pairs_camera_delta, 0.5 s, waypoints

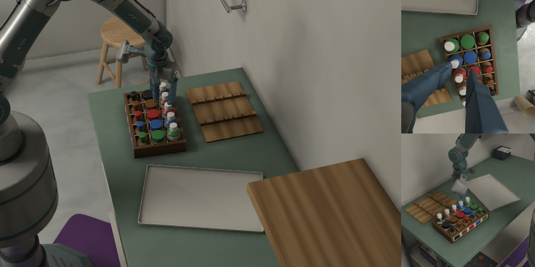R -139 -118 1872, -3 70 72, -96 -23 18, 35. Base. Camera 1432, 4 -70 -72

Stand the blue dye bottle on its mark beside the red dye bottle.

position x=-26 y=-20 z=-18 rotation rx=-0.5 ry=-0.1 rz=+0.1 | base forward=+0 left=+0 turn_left=+0.0
